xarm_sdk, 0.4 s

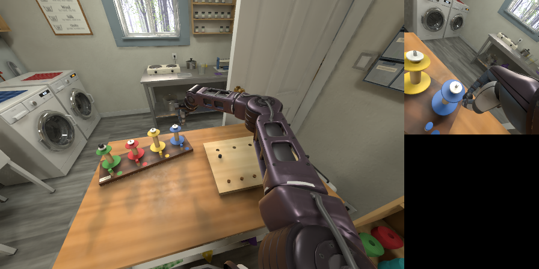R 663 -261 160, 1 17 -98, 100 -7 0, 6, tips 13 27 105, 13 53 105, 5 37 54, -9 35 49, -18 34 44. Base. Head -32 39. Camera 124 -48 547, 65 -41 -64, -53 -85 0
arm.set_servo_cartesian([663.2, -261.5, 159.7, 179.9, -10.1, 85.9])
arm.set_gripper_position(62)
arm.move_thumb(12.7, 26.6, 104.5)
arm.move_index(12.9, 52.7, 105.4)
arm.move_middle(5.4, 37.4, 54.3)
arm.move_ring(-8.8, 35.2, 48.5)
arm.move_little(-18.0, 34.3, 43.9)
base.move(0.0, 0.0, 0.0)
head.move(-32.2, 39.3)

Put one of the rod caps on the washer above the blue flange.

arm.set_servo_cartesian([681.6, -231.7, 166.0, 179.7, -10.2, 85.9])
arm.set_gripper_position(0)
arm.move_thumb(13.0, 34.3, 102.6)
arm.move_index(13.9, 45.1, 103.3)
arm.move_middle(5.4, 37.6, 54.4)
arm.move_ring(-8.9, 35.4, 48.4)
arm.move_little(-17.7, 34.4, 43.7)
base.move(-0.2, -0.1, 0.0)
head.move(-32.1, 39.3)
